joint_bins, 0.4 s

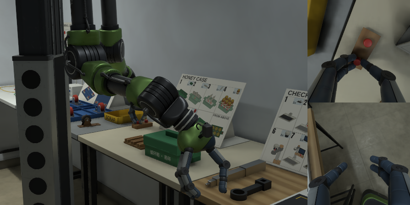R joints 48 -5 91 39 -53 80, 425 -551 152, 22 -47 -86, -90 -43 0, 53, tips 0 -36 146, 12 35 147, -12 34 147. L joints 86 1 70 36 -90 59, 169 543 38, 0 0 -100, 88 -48 0, 9, tips 0 12 145, 12 -14 147, -12 -13 147. Torso joints 788. Base. Camera 350 -1375 507, -5 98 -19, 100 5 0

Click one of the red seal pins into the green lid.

128 128 128 128 128 128 108 128 128 128 128 128 128 128 128 128 128 126 135 128 124 131 0 128 114 119 128 141 121 128 140 121 128 128 128 128
